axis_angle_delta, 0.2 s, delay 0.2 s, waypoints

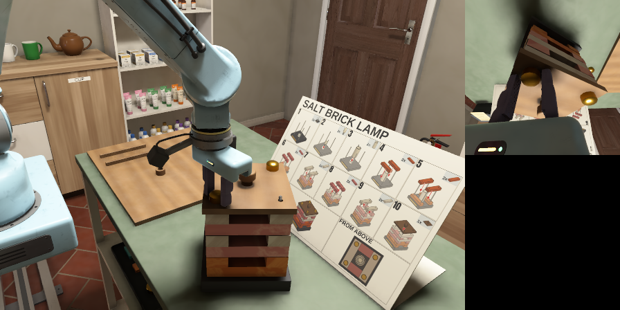R 388 -290 206, 0 0 -100, -14 99 0, 33. Base. Camera 118 -741 544, 51 73 -46, 83 -56 2

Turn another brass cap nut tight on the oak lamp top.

position: -1.2 -0.7 0.0; rotation: 0.01 0.00 1.00 50.2; gripper: 3.2
base: 0.0 0.0 0.0
